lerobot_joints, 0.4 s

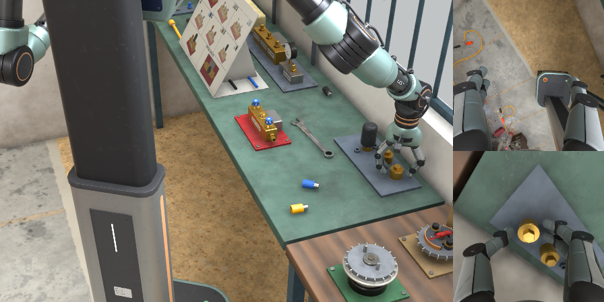R joints -17 49 54 65 -53 -115, 222 -637 32, 0 1 -100, 16 99 1, 46, tips 0 -32 145, 12 31 147, -12 31 146. L joints -25 5 129 0 -89 92, 332 268 195, 25 8 -97, -1 -100 -8, 126, tips 0 75 145, 12 -74 147, -12 -74 147. Torso joints 931. Base. Camera -1138 -524 1043, 78 20 -59, 24 -97 -1
{"right_j1.pos": -17.2, "right_j2.pos": 48.8, "right_j3.pos": 53.9, "right_j4.pos": 65.3, "right_j5.pos": -52.7, "right_j6.pos": -115.3, "right_grip.pos": 36, "right_thumb_x.pos": 0.0, "right_thumb_y.pos": -32.0, "right_thumb_z.pos": 145.5, "right_index_x.pos": 11.5, "right_index_y.pos": 30.8, "right_index_z.pos": 146.9, "right_middle_x.pos": -11.5, "right_middle_y.pos": 30.8, "right_middle_z.pos": 146.3, "left_j1.pos": -25.5, "left_j2.pos": 5.5, "left_j3.pos": 128.7, "left_j4.pos": -0.2, "left_j5.pos": -89.1, "left_j6.pos": 91.6, "left_grip.pos": 100, "left_thumb_x.pos": 0.0, "left_thumb_y.pos": 75.1, "left_thumb_z.pos": 145.4, "left_index_x.pos": 11.5, "left_index_y.pos": -74.1, "left_index_z.pos": 146.5, "left_middle_x.pos": -11.5, "left_middle_y.pos": -74.1, "left_middle_z.pos": 146.5, "t1.pos": 930.8, "forward.pos": 0.0, "left.pos": 0.0, "turn_left.pos": 0.0}

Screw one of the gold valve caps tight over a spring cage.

{"right_j1.pos": -17.1, "right_j2.pos": 48.7, "right_j3.pos": 53.7, "right_j4.pos": 65.3, "right_j5.pos": -52.6, "right_j6.pos": -115.3, "right_grip.pos": 24, "right_thumb_x.pos": 0.0, "right_thumb_y.pos": -23.6, "right_thumb_z.pos": 145.5, "right_index_x.pos": 11.5, "right_index_y.pos": 21.1, "right_index_z.pos": 146.9, "right_middle_x.pos": -11.5, "right_middle_y.pos": 23.9, "right_middle_z.pos": 146.3, "left_j1.pos": -25.4, "left_j2.pos": 5.5, "left_j3.pos": 128.7, "left_j4.pos": -0.2, "left_j5.pos": -89.1, "left_j6.pos": 91.6, "left_grip.pos": 100, "left_thumb_x.pos": 0.0, "left_thumb_y.pos": 75.2, "left_thumb_z.pos": 145.4, "left_index_x.pos": 11.5, "left_index_y.pos": -74.1, "left_index_z.pos": 146.5, "left_middle_x.pos": -11.5, "left_middle_y.pos": -74.1, "left_middle_z.pos": 146.5, "t1.pos": 930.8, "forward.pos": 0.0, "left.pos": 0.1, "turn_left.pos": 0.0}
